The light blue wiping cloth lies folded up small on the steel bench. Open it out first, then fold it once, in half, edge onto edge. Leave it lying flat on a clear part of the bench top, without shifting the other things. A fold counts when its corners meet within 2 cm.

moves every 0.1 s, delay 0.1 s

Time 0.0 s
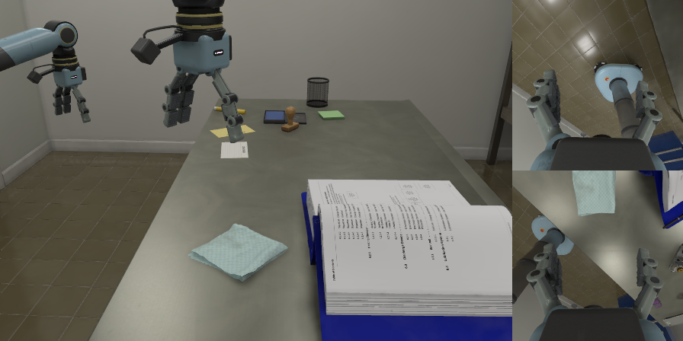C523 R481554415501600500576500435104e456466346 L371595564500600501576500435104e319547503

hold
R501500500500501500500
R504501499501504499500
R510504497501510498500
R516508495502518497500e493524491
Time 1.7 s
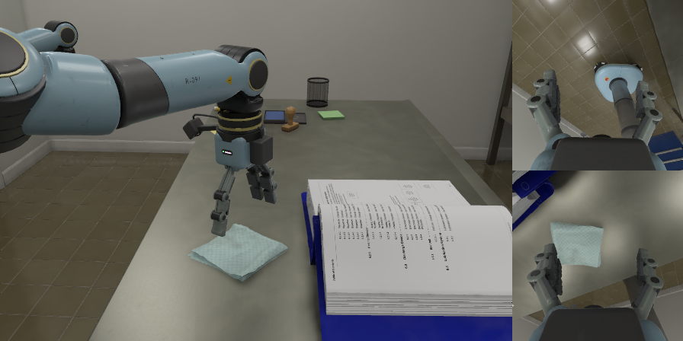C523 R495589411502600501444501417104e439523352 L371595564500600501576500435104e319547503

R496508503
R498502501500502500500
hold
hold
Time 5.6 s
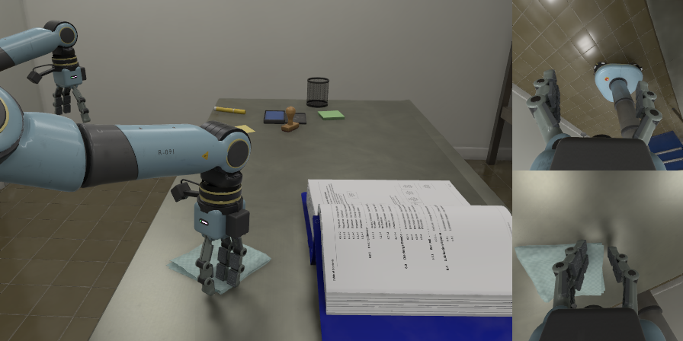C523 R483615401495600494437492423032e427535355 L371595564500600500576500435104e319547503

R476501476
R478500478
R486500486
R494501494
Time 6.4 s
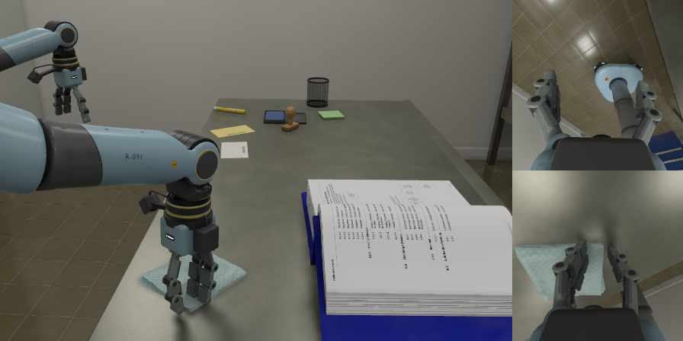C523 R474615393495600494437492423032e425528343 L371595564500600501576500435104e319547503

hold
R500500501
hold
hold
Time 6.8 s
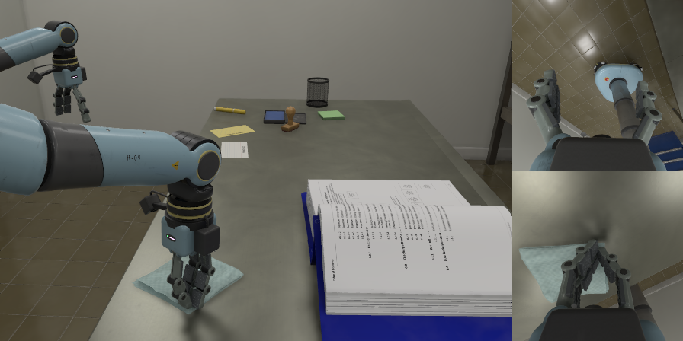C523 R474615393494600494437491423000e425528344 L371595564500600501576500435104e319547503

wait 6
R500498500500500499500
R501489500503500497500
R503479502505500496500
R504471505505500496500
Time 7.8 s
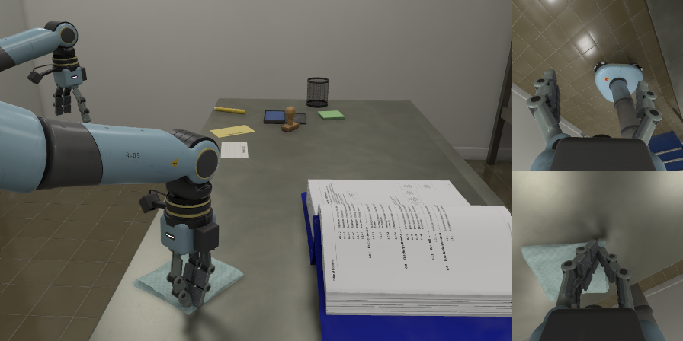C523 R475613393496600495437494423000e426526342 L371595564500600501576500435104e319547503

R505470507503500498500
R503480506
hold
hold
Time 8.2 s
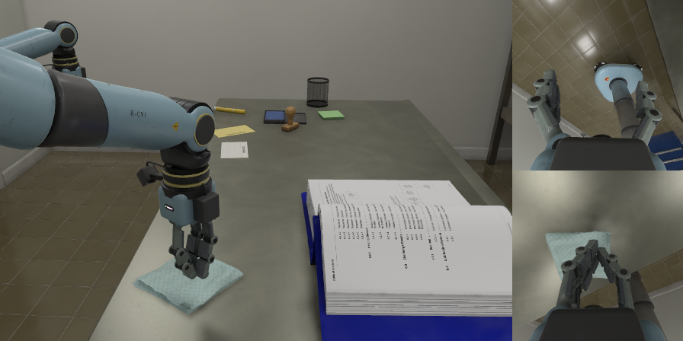C523 R476602395500600500437500422000e432514336 L371595564500600501576500435104e319547503

hold
hold
hold
R497506496498500502517
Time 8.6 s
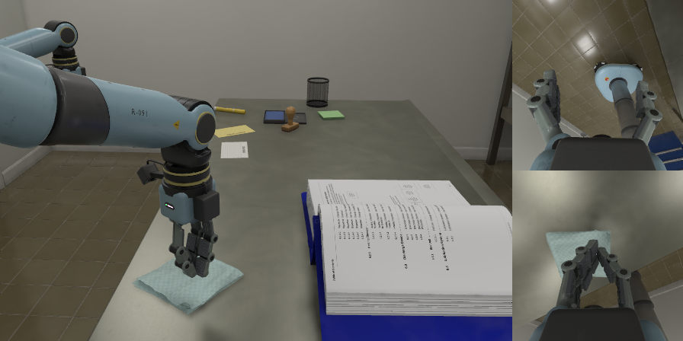C523 R476602395500600500437500422000e432514336 L371595564500600501576500435104e319547503

R494512492495500504500
R493515491495500504500
R495515493496500503500
R497514495497500502500
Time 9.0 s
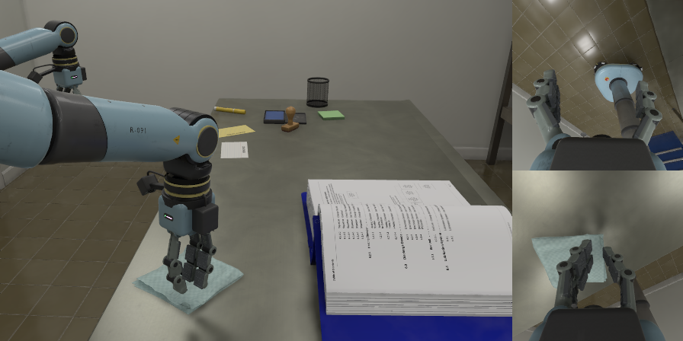C523 R474607392495600494437492423017e429520339 L371595564500600501576500435104e319547503

R498514498
R499513500
R500512500
R500507500
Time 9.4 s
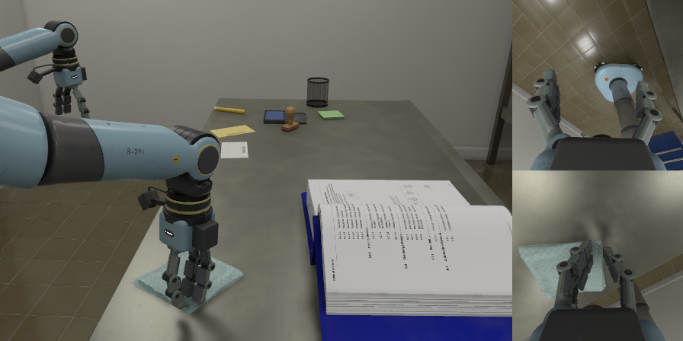C523 R474614392493599492437490423017e425527343 L371595564500600501576500435104e319547503

hold
hold
hold
R499500499
R499500498
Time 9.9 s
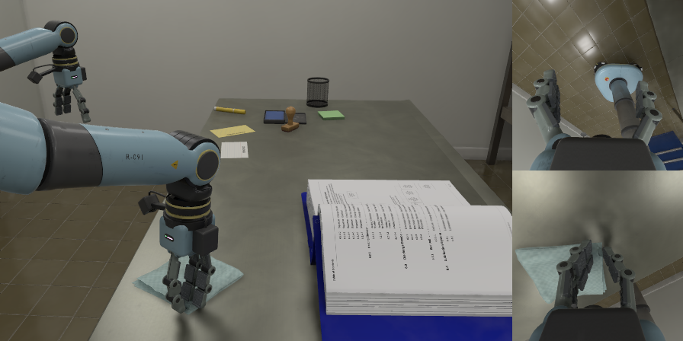C523 R474615392493599492437490423017e425528343 L371595564500600501576500435104e319547503

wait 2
R499499500
hold
R500500500500500500483
R500500500
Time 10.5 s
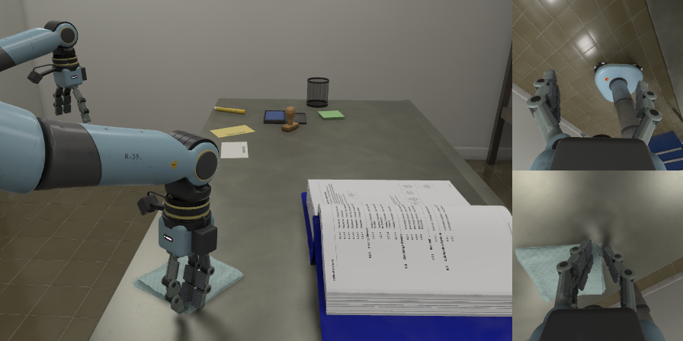C523 R474614391494599492437490423017e425527343 L371595564500600501576500435104e319547503

hold
hold
hold
hold
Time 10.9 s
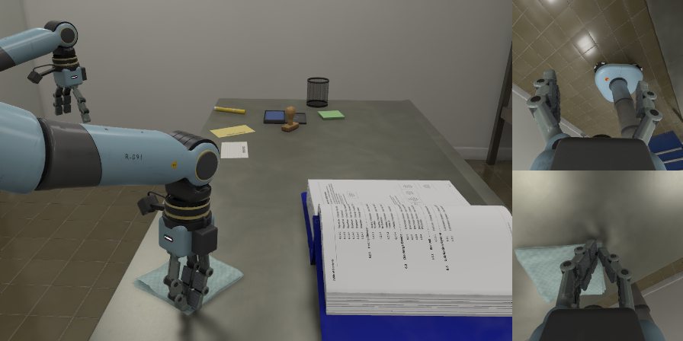C523 R474614391493599492437490423002e425527343 L371595564500600501576500435104e319547503

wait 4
R500498499
R500492500503500497500
R501484501506500495500
R502478503506500496500
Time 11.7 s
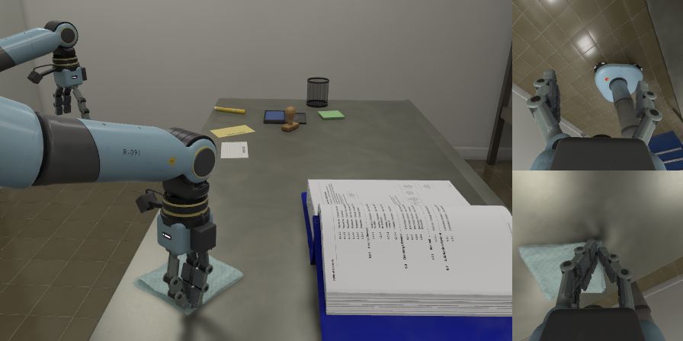C523 R474611391498600496437495423002e427522338 L371595564500600500576500435104e319547503

R503477504504500498500
R502485503502500499500
hold
hold
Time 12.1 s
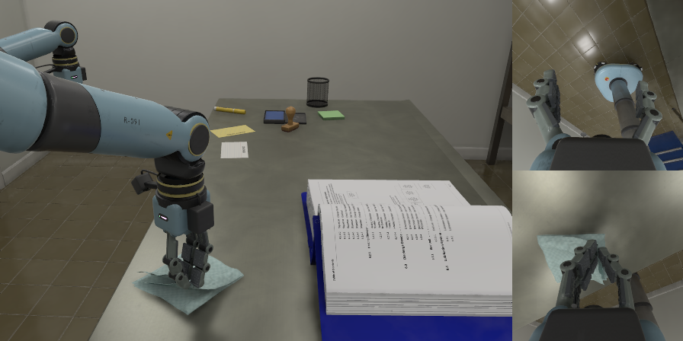C523 R475605393500600500437500422002e431513335 L371595564500600501576500435104e319547503

hold
hold
hold
R507484509497499502500
R515469519493499505500
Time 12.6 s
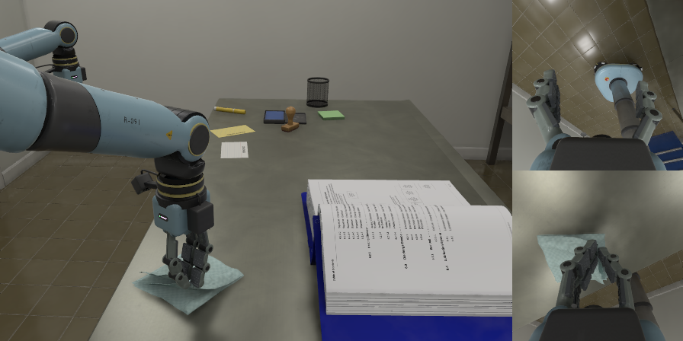C523 R475605393499600499437499422002e432514336 L371595564500600501576500435104e319547503

R521465526491500507500
R524472530491500507500
R526479532492500506500
R527486535492500505500
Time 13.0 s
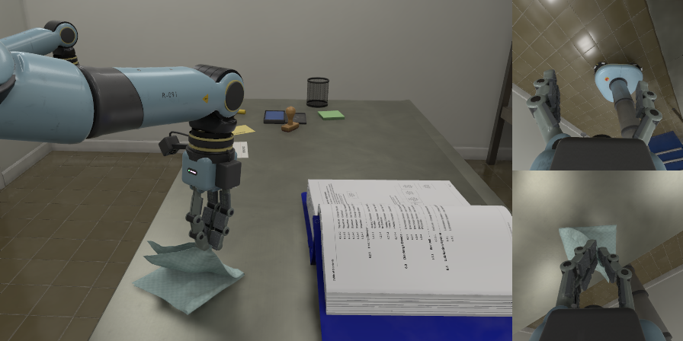C523 R483592402491599489438486423002e436523348 L371595564500600501576500435104e319547503

R528495537493499505500
R528503538493499504500
R527512536495500503500
R525519534
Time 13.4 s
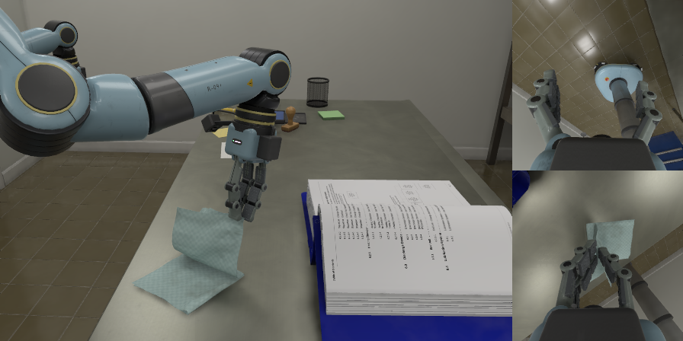C523 R495590417482596480440473425002e441534380 L371595564500600501576500435104e319547503

R522527530500499498500
R520534526503499496500
R516540521506499494500
R512540516508500492500
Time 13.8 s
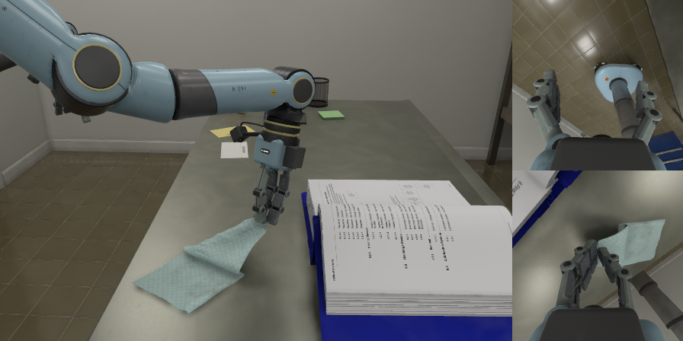C523 R505603431483597480440474425002e446529407 L371595564500600501576500435104e319547503

R507527509
L499499499
R501501501501499499500
hold
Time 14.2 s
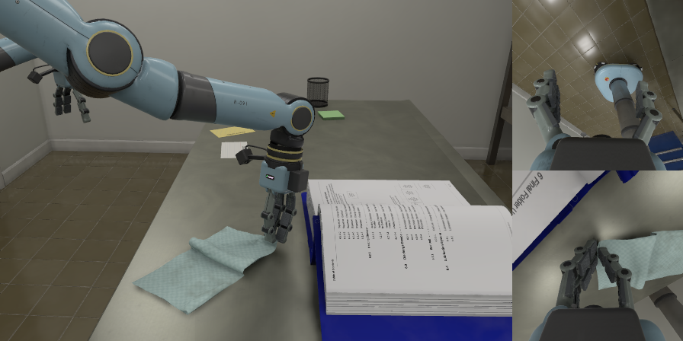C523 R508612434489598486438482423002e447527410 L371595564500600501576500435104e319547503

hold
hold
hold
R504500503501500499500
R507501506502500498500
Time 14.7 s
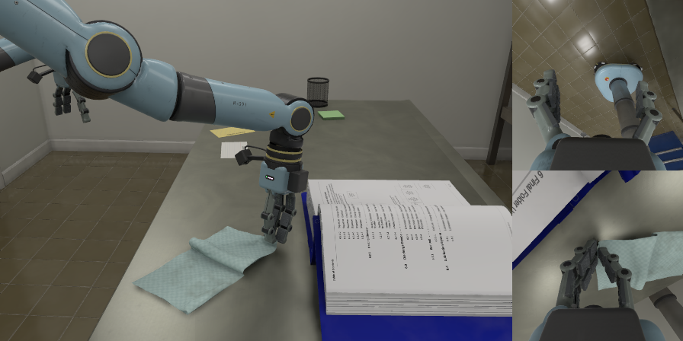C523 R508612434489598486439482423002e447528410 L371595564500600501576500435104e319547503

R509502508503500497500
R509502507503500497500
R505501504
hold
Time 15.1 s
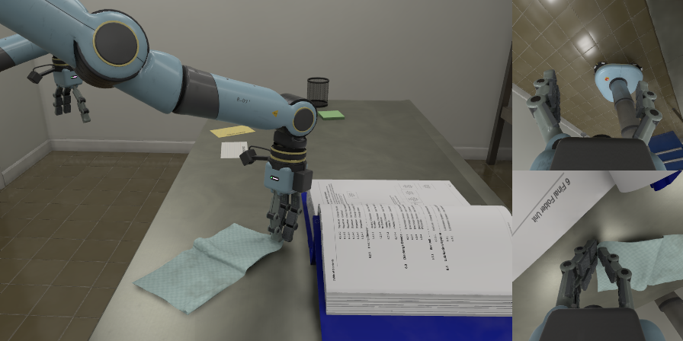C523 R511613437492599490438487422002e449524413 L371595564500600501576500435104e319547503

hold
hold
hold
R500500500500500500520
hold
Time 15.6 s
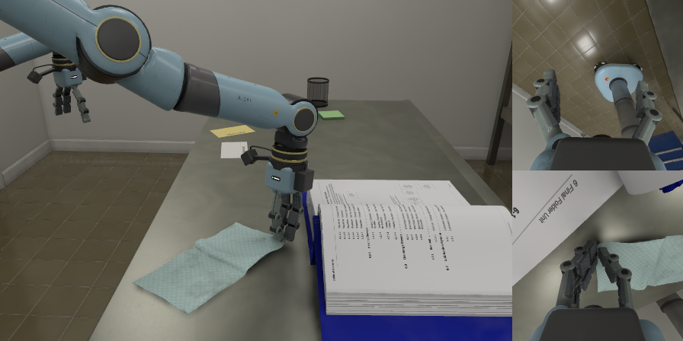C523 R512613437493599490438488422002e449523414 L371595564500600501576500435104e319547503

hold
hold
R500497500
R501488501
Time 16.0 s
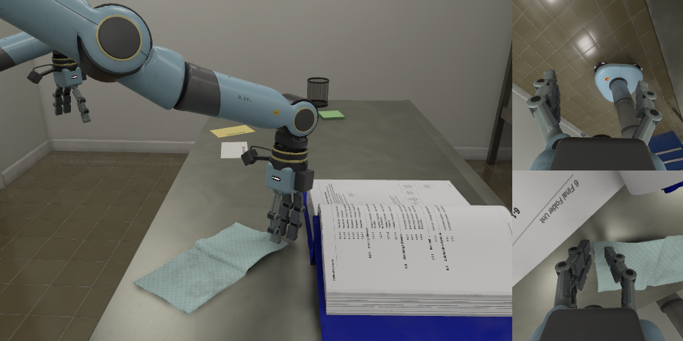C523 R512613437493599490438488422023e450523414 L371595564500600501576500435104e319547503

R502477502
R499472500500498500500
R494473497501495500500
R489480495501490501500
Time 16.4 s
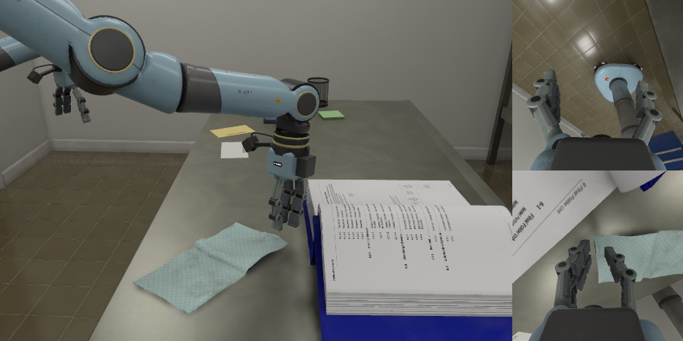C523 R512604438493599490440488421023e446529406 L371595564500600500576500435104e319547503

R486488495501485501500
R485493495501483501500
R484496495502482501500
R484497495502481501500
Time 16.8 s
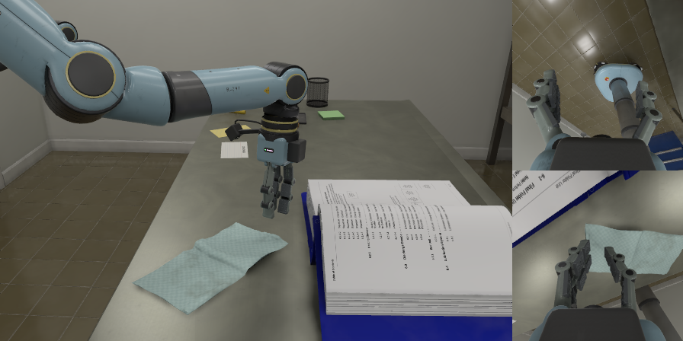C523 R506599436495599491458490410023e442535397 L371595564500600500576500435104e319547503

R483497495502481501500
R484497496501481501500
R484497496501481501500
R485496496502481501500
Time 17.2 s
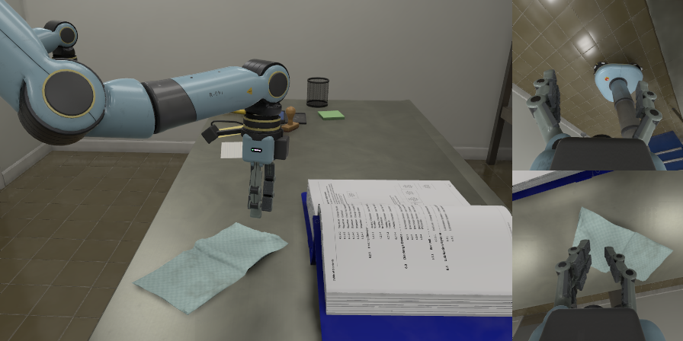C523 R500598434497600492482491402023e438538391 L371595564500600500576500435104e319547503

R484496495502481500500
R484497496502482500500
R484497496502482501500
R484497496501481501500
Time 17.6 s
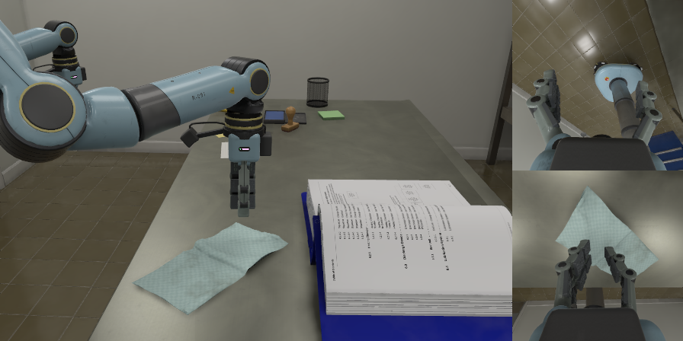C523 R494596433499600494510494401023e434540383 L371595564500600500576500435104e319547503

R484497496501481501500
R485497496502482501500
R485496496502482501500
R484497496502481501500
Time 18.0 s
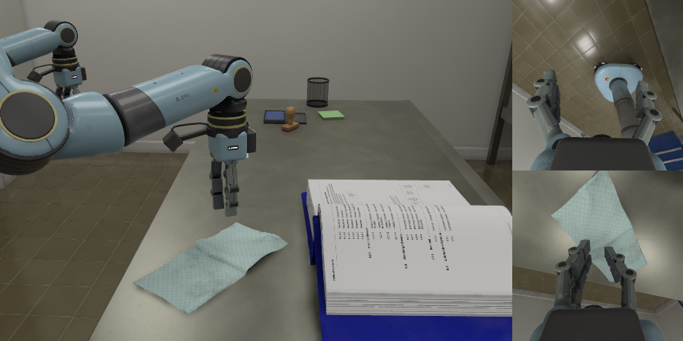C523 R487595431499600496537496407023e431541377 L371595564500600500576500435104e319547503

R484497496502481500500
R484496496502481500500
R484496496501481501500
R484497496501482501500
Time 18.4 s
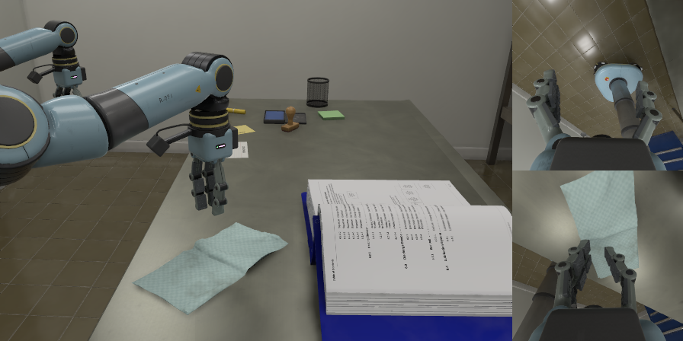C523 R480593430501600498561498421023e428541370 L371595564500600500576500435104e319547503

R485497496502483501500
R491498498501489500500
R497499499
hold
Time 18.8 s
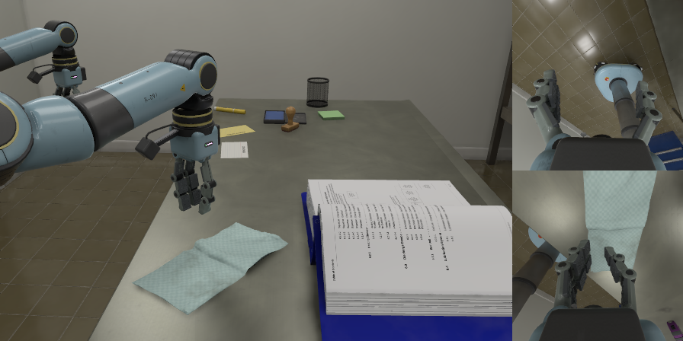C523 R475592428501600500578500438023e426540365 L371595564500600501576500435104e319547503

hold
R499516501500501501490
R498532503
R497538504500502500500
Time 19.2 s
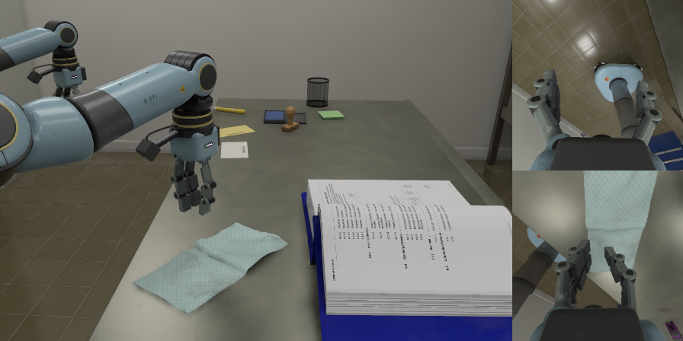C523 R474597429499600500578500437018e424543367 L371595564500600501576500435104e319547503

R498535503
R498529502
R498523501
R499517501501501499500
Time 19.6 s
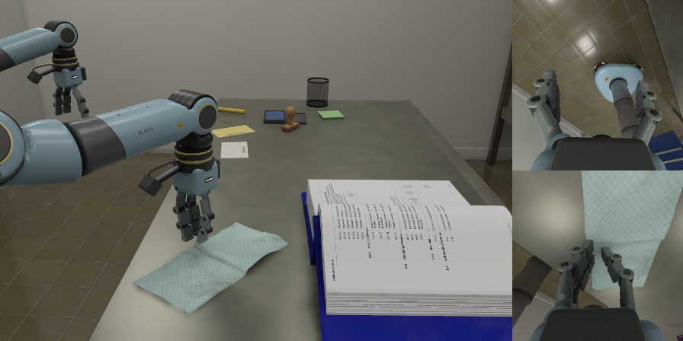C523 R474610430499600500577500436013e420546371 L371595564500600501576500435104e319547503

R500513500
R500507500500500500500
hold
hold
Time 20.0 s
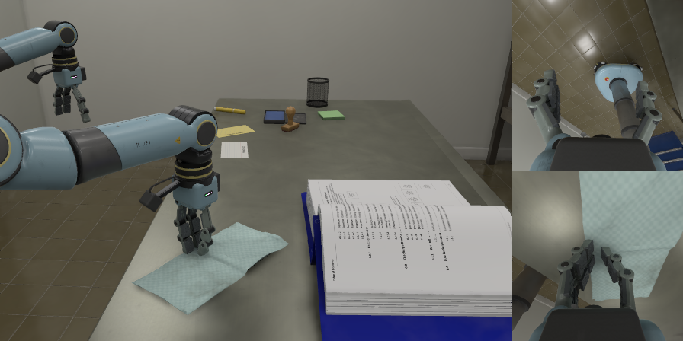C523 R474615430500600500576500436012e418547373 L370595564500600501576500435104e319547503

hold
R499501500
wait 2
R501501508500507500500
R502501516500514500500
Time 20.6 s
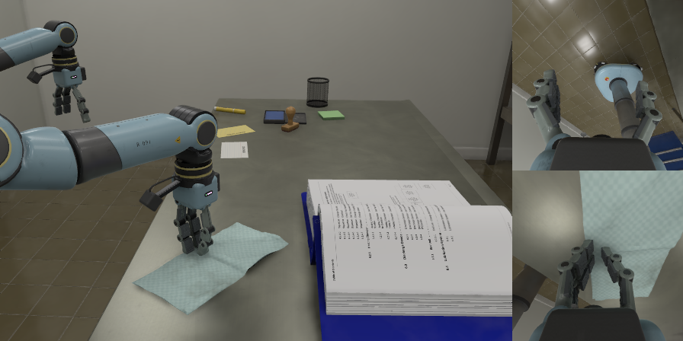C523 R474615430500600500576500436013e418548373 L371595564500600501576500435104e319547503

R502502520500517500500
R502502520500517500500
R503502518500517500500
R505503518500517500500
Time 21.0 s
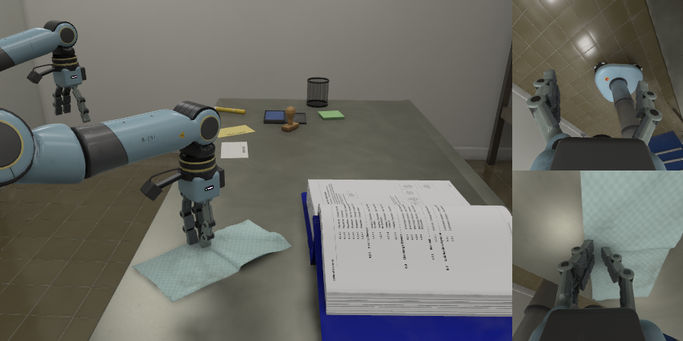C523 R475615437500600500561500420012e418549381 L370595564500600501576500435104e319547503

R506503518500518500500
R506503518500518501500
R508503517500517500500
R509503517500517500500
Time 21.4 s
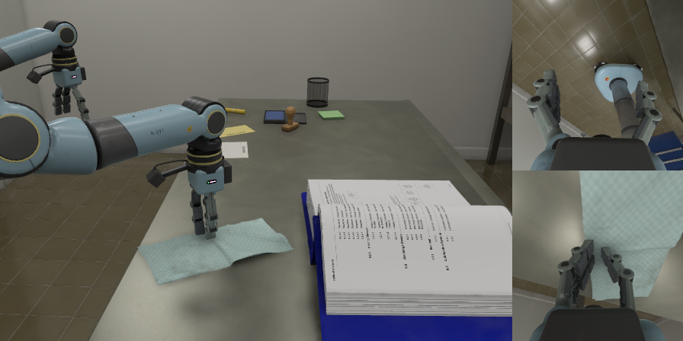C523 R478615446500600500536500407012e420549392 L370595564500600501576500435104e319547503

R510503517500517500500
R512503516500517500500
R512502515500517500500
R513502515500517500500
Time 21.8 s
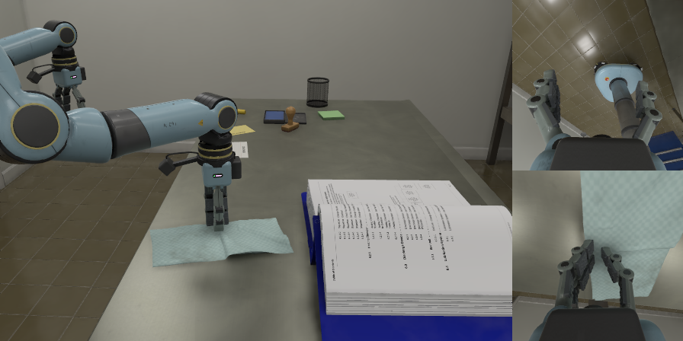C523 R483615453500600500512500401012e424547401 L370595564500600501576500435104e319547503

R514502515500517500500
R513501513500516500500
R508501508500511500500
hold
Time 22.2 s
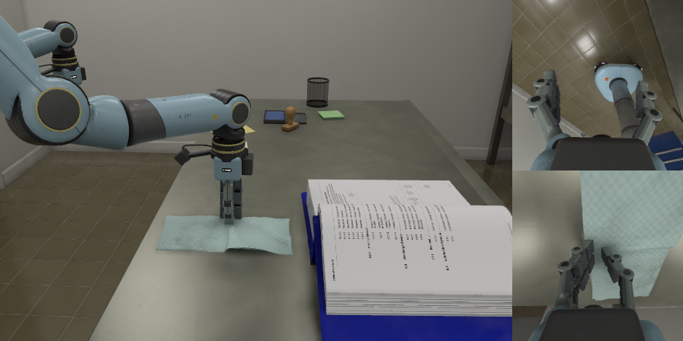C523 R488615458500600500491500400012e427544407 L370595564500600501576500435104e319547503

hold
hold
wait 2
R500500499
hold
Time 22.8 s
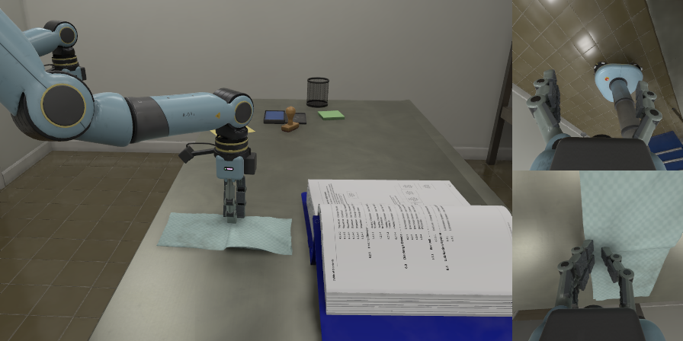C523 R488615459500600500487500401013e428544408 L371595564500600501576500435104e319547503

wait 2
R499501500500500500494
R500501500500500500494
R500501500500500500494
hold
